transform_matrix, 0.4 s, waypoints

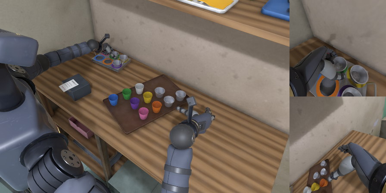R 575 -253 267, 45 76 -47, 81 -57 -14, 96, tips 15 -12 123, 21 106 124, 4 106 125, -13 107 122, -28 104 102. L 695 535 41, 56 -27 -78, -40 -92 2, 44, tips 15 -7 125, 15 -87 126, 6 -43 72, -10 -40 64, -21 -40 58. Base. Camera 92 -531 863, 45 53 -71, 78 -62 3
right matrix: 0.371 0.811 0.453 0.575 0.317 -0.569 0.759 -0.253 0.873 -0.138 -0.468 0.267; gripper: 0.096; thumb: 0.015 -0.012 0.123; index: 0.021 0.106 0.124; middle: 0.004 0.106 0.125; ring: -0.013 0.107 0.122; little: -0.028 0.104 0.102
left matrix: 0.722 -0.402 0.563 0.695 -0.302 -0.915 -0.266 0.535 0.622 0.022 -0.782 0.041; gripper: 0.044; thumb: 0.015 -0.007 0.125; index: 0.015 -0.087 0.126; middle: 0.006 -0.043 0.072; ring: -0.010 -0.040 0.064; little: -0.021 -0.040 0.058
base: 0.000 0.000 0.000

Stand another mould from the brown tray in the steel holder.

right matrix: 0.371 0.811 0.453 0.575 0.317 -0.569 0.759 -0.254 0.873 -0.138 -0.468 0.267
left matrix: 0.724 -0.406 0.558 0.695 -0.306 -0.914 -0.267 0.526 0.619 0.023 -0.785 0.062; gripper: 0.045; thumb: 0.015 -0.006 0.125; middle: 0.006 -0.043 0.074; ring: -0.010 -0.040 0.065; little: -0.021 -0.039 0.060
